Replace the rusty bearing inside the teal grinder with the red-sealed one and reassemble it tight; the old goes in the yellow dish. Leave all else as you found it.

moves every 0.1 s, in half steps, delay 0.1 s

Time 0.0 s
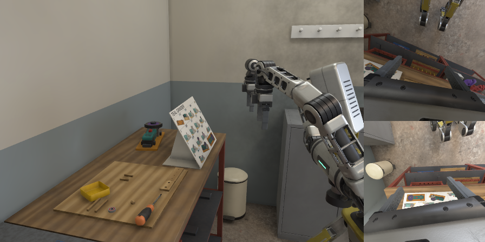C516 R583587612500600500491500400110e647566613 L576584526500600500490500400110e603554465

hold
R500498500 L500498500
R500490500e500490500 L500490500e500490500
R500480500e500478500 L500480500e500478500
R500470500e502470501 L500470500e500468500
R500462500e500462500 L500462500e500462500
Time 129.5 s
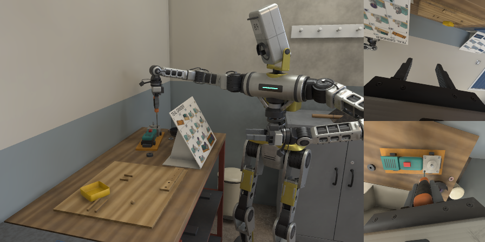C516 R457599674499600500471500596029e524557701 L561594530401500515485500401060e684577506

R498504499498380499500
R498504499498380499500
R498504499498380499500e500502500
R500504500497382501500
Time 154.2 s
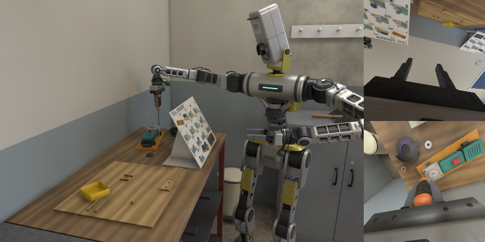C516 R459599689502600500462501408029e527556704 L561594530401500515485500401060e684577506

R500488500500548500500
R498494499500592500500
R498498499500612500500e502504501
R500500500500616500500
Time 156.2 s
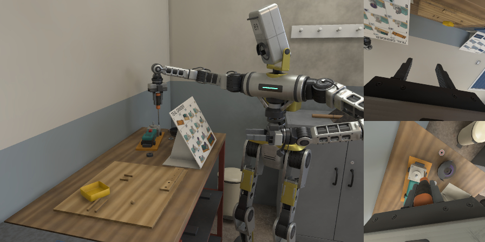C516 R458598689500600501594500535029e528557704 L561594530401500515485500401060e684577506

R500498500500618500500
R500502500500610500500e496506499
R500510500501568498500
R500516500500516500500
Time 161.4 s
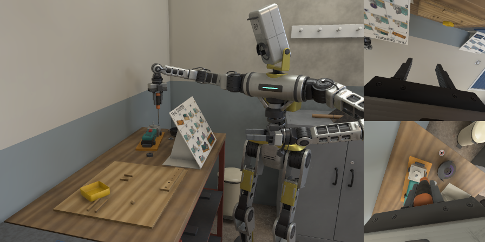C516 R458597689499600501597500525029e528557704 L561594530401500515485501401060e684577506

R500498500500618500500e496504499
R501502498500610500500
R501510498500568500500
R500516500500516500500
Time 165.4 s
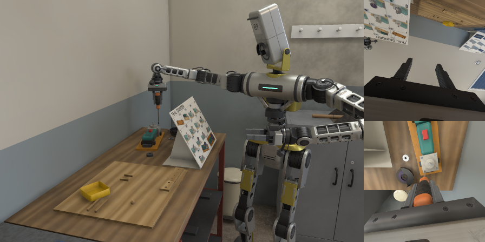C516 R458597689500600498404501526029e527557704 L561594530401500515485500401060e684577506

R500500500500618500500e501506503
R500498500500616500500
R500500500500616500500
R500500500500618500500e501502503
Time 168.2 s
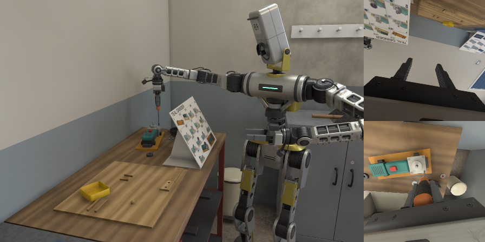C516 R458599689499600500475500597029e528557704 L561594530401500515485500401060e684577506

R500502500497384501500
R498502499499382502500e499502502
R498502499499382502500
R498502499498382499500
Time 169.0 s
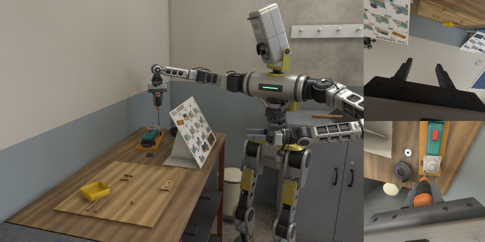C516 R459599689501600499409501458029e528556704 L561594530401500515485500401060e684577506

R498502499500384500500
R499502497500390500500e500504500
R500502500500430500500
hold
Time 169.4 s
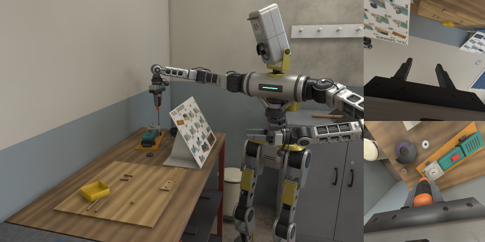C516 R459599689502600500460501408029e527557704 L561594530401500515485500401060e684577506

R500502500498496499500
hold
hold
R500494500
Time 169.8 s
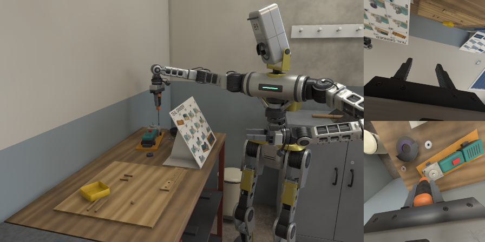C516 R459599689502600500462501407029e527557704 L561594530401500515485500401060e684577506

R500486500500510500500
R500486500500550500500
R501494498500592500500
R499500497500614500500e502504501
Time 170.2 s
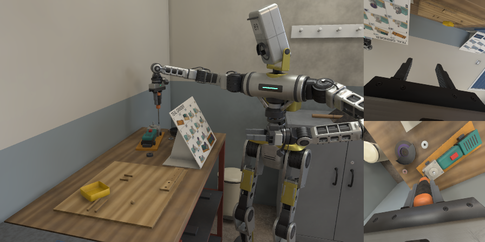C516 R459597689502600499432501427029e527556703 L561594530401500515485500401060e684577506

R498500499500618500500
R500500500500616500500
R500498500500616500500e505502503
R500498500500618500500
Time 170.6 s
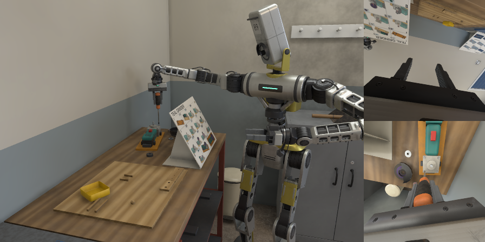C516 R458597689501600498400501494029e527556704 L561594530401500515485500401060e684577506

R500500500500618500500e501506503
R499500502500618500500
R499500502500618500500
R500500500500618500500e501504503
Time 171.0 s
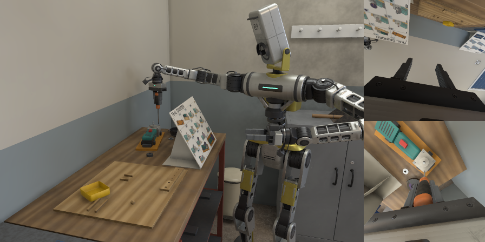C516 R458597689499600498432501573029e528557704 L561594530401500515485500401060e684577506

R500500500500616500500
R500500500501616498500
R500498500501618498500e497502501
R500498500502618501500
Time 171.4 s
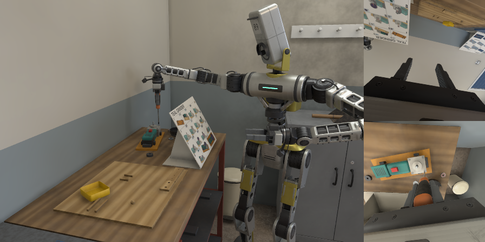C516 R458597689499600500523501597029e528557704 L561594530401500515485500401060e684577506

R500500500500618500500
R502500501500618500500e497502501
R500500500500616500500
R500500500500616500500
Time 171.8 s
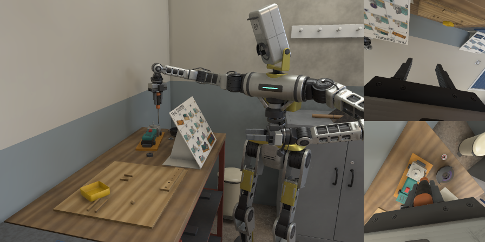C516 R458597689499600501589501545029e528558704 L561594530401500515485500401060e684577506

R500500500500618500500e494502498
R500498500500618500500
R500500500500610500500e496504499
R501510498500568500500
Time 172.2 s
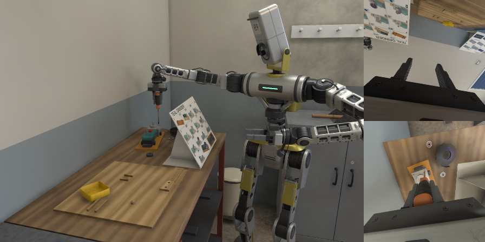C516 R458597689500600501592501462029e527558703 L561594530401500515485500401060e684577506

R501516498500516500500
R500512500500456500500
R499506502498408499500e501500503
R499504502498388499500
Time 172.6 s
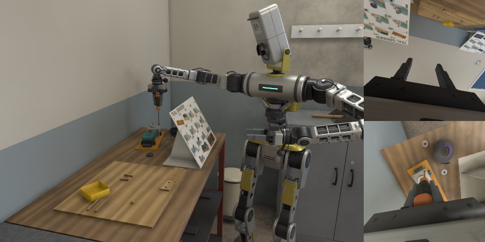C516 R458599689500600501599500485029e527558704 L562594530401500515485500401060e684577506

R500504500500382500500e502500504
R500504500500382500500
R497504501500382500500e502500504
R497504501500382500500
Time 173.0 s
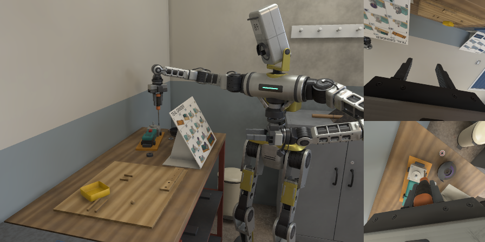C516 R458599689499600501576500565029e528558704 L562594530401500515485500401060e684577506

R500504500499382502500e502502504
R500504500499382502500
R497504501497380501500
R497504501498380499500e499502502
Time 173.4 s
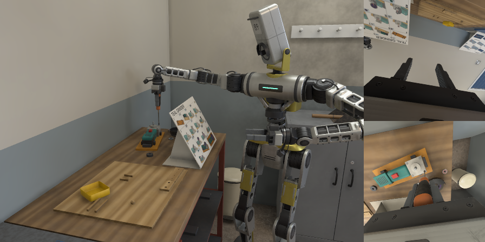C516 R458599689499600500499500600029e528557704 L562594530401500515485501401060e684577506

R498504499500382500500
R500504500499382502500
R500504500497382501500e501504503
R500504500497382501500
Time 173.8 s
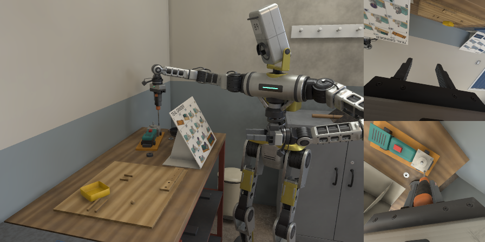C516 R459599689500600499430500572029e528557704 L562594530401500515485500401060e684577506

R498504499500380500500
R498504499500380500500e498500499
R500504500498382499500
R500504500497382501500
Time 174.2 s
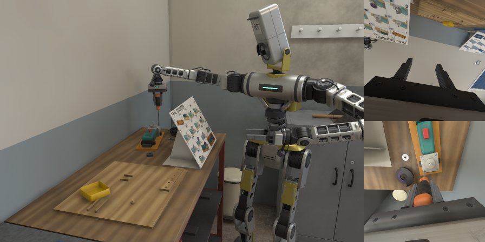C516 R458599689501600499402501482029e527557704 L561594530401500515485501401060e684577506

R500504500497382501500e499504502
R500504500498382499500
R498504499498390499500
R500504500500430500500
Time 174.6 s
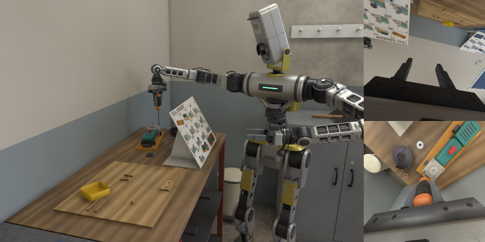C516 R459599689502600500448501414029e527557704 L561594530401500515485500401060e684577506

R500504500500472500500
hold
hold
R500494500
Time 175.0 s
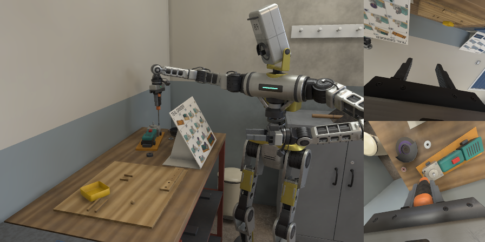C516 R459599689501600500459501409029e527556704 L561594530401500515485500401060e684577506

R500484500500508500500
R498480499500548500500e497504498
R498484499500590500500e495496497
R496488499500610500500e501488498
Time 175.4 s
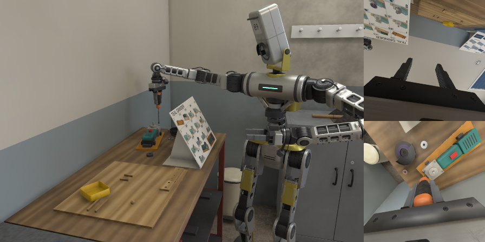C516 R458596689501600499431501428029e527556703 L561594530401500515485500401060e684577506

R494490501500614500500e497490498
R493492500500614500500e495496497
R490496501500614500500e499500497
R490500501500616500500e495502497
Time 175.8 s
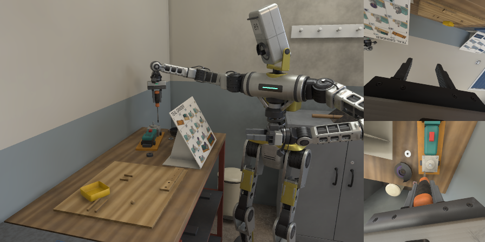C516 R457594689501600499400501494029e526555703 L561594530401500515485500401060e684577506

R487500501500616500500e492502495
R487500501502614501500e492500495
R487500501502614501500e492500495
R487500501500614500500e488502492
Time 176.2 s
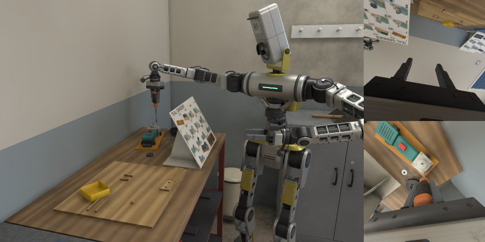C516 R454594689499600499438500579029e524555701 L561594530401500515485501401060e684577506

R487500501500616500500
R487500501500616500500
R487500501502614501500
R487502501500614500500e487504491
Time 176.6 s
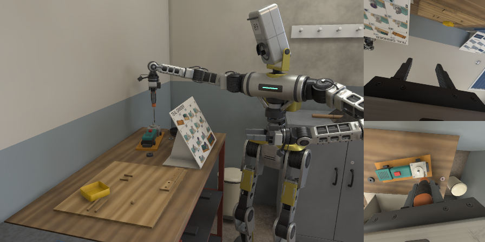C516 R451594689499600500519500598029e522555700 L561594530401500515485500401060e684577506

R487500501500614500500e488506490
R487500501500614500500e488502490
R487500501500616500500e488504490
R487500501500616500500
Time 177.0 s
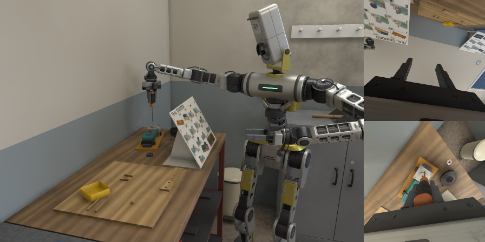C516 R448595690499600501587501550029e519556697 L561594530401500515485500401060e684577506

R487502501501614498500
R487502501501614498500
R487500501500614500500
R487500501502616501500
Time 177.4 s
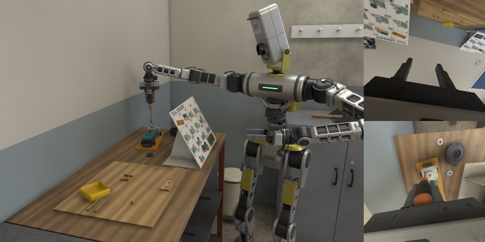C516 R446595690501600501597500477029e516556695 L561594530401500515485500401060e684577506

R488500500502608501500
R493500500500568500500
hold
hold
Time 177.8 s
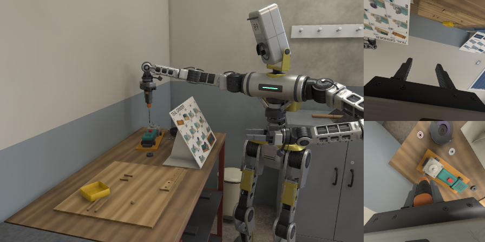C516 R444595690501600501566500425029e514555692 L561594530401500515485500401060e684577506

hold
R500510500
R502522501499500502500
R502526501
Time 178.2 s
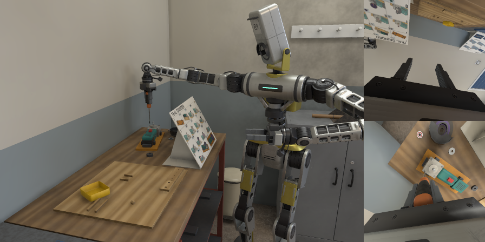C516 R444597690501600501566500425029e514555693 L561594530401500515485500401060e684577506

R500520500500494500500
R500510500500454500500e501504503
R500506500500412500500e501506503
R497506501500392500500
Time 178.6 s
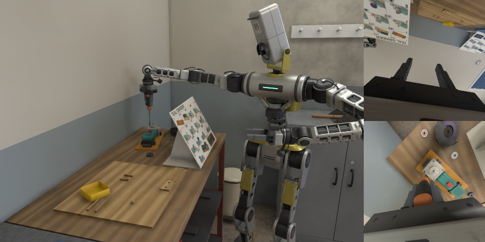C516 R444599690500600501586501450029e515556694 L562594530401500515485500401060e684577506

R498506499500388500500
R498506499500388500500
R498504499500388500500
R497504501500386500500
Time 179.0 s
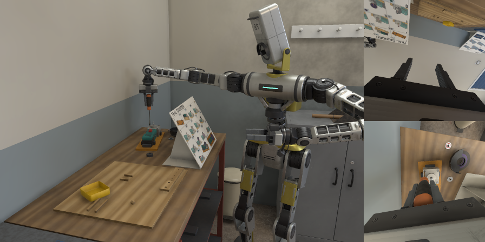C516 R444600690499600501596500530029e516555694 L562594530401500515485500401060e684577506

R497504501500386500500e505504503
R498504499500388500500
R498504499500388500500
R498504499500388500500
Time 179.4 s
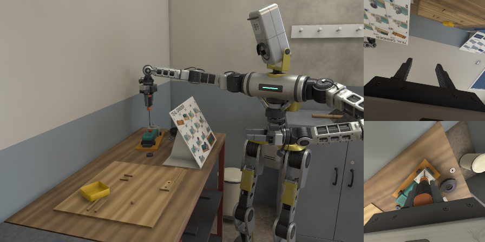C516 R444600690499600501551500586029e516556694 L562594530401500515485500401060e684577506

R500504500499388502500
R498506499500388500500e499506502
R498506499500388500500
R497506501498388499500
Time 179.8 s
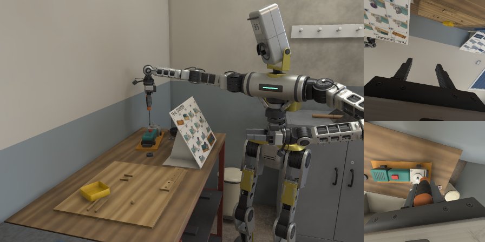C516 R444600690499600500471500596029e516556695 L562594530401500515485500401060e684577506

R497506501498388499500
R498506499500388500500
R498506499500386500500
R498506499500386500500
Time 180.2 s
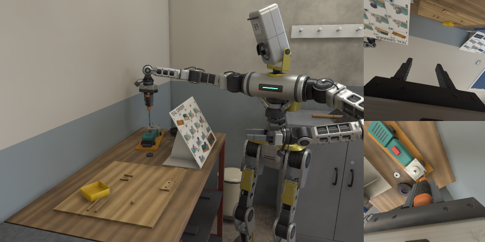C516 R444600690500600499406500533029e516555694 L562594530401500515485500401060e684577506

R498506499500388500500
R500506500500388500500e499506502
R500506500498388499500
R498506499498388499500
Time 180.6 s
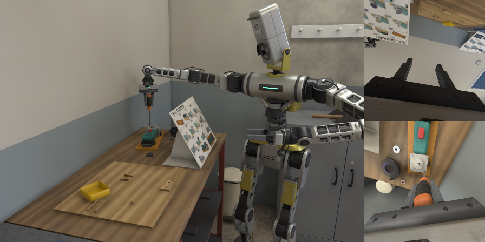C516 R444600690500600499412500453029e515556694 L562594530401500515485500401060e684577506

R498506499500396500500
R498506499500434500500
R498506499498474499500
hold
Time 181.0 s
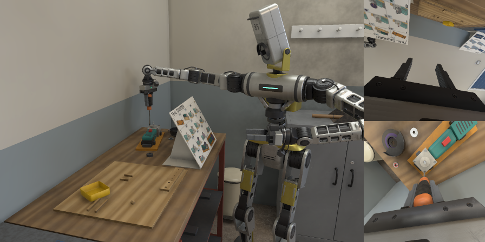C516 R444600690501600500445500416029e515555694 L562594530401500515485500401060e684577506

hold
R500496500
R500488500500510500500
R500486500500550500500
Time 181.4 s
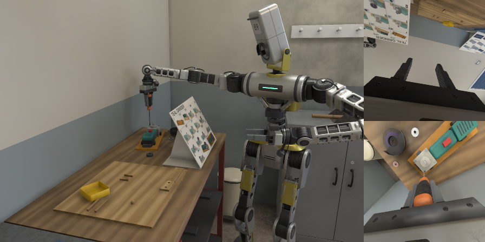C516 R444599690501600499444500417029e515555694 L561594530401500515485500401060e684577506

R500492500500592500500
R498498499500612500500e497506501
R500500500500616500500
R501500498500618500500
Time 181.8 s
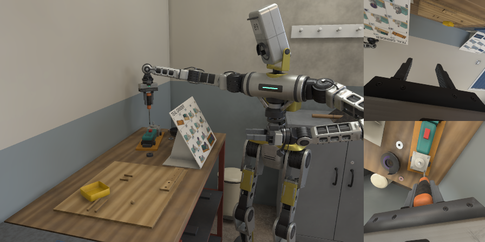C516 R444598690500600499402500479029e515556693 L561594530401500515485500401060e684577506

R500500500500618500500
R498500499499618502500
R500500500500618500500
R500498500500616500500
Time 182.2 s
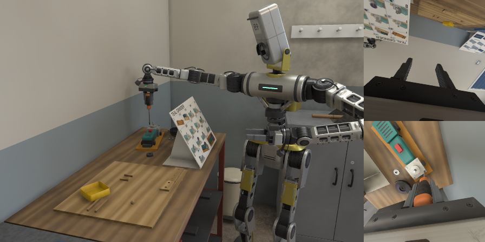C516 R444598690499600499421500562029e515555694 L561594530401500515485500401060e684577506

R500498500500616500500e499504502
R499500502500618500500
R500500500500618500500
R500500500500618500500
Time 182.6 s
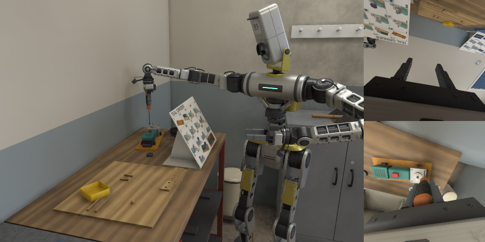C516 R444598690499600500497500600029e516555694 L561594530401500515485500401060e684577506

R500500500500616500500
R500500500500616500500e497508501
R500500500500618500500
R500498500500618500500
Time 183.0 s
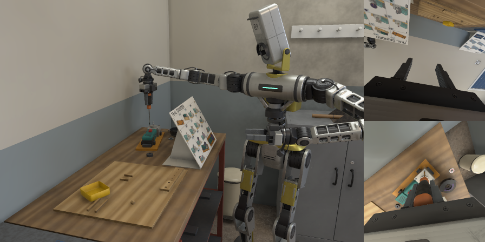C516 R444598690499600500567501574029e516556694 L561594530401500515485500401060e684577506

R502500501500618500500
R500500500500618500500
R500500500500618500500
R500500500500616500500
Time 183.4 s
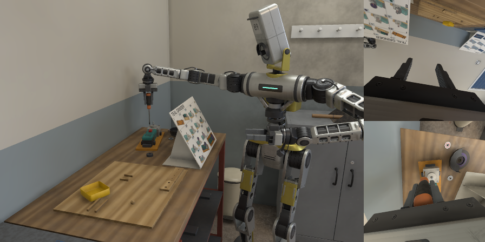C516 R444598690500600501599501485029e515556694 L561594530401500515485500401060e684577506

R502500501500608500500
R502508501500570500500e499504502
R501516498500518500500e501508503
R500512500500456500500
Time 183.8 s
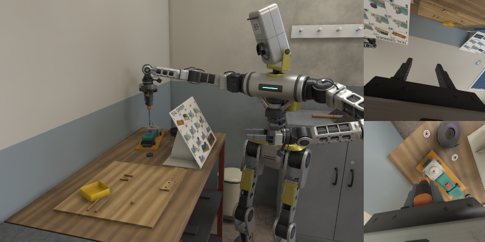C516 R444599690500600501579501438029e515556694 L561594530401500515485500401060e684577506

R499506502500408500500
R499504502500386500500
R497504501500380500500
R497504501500380500500
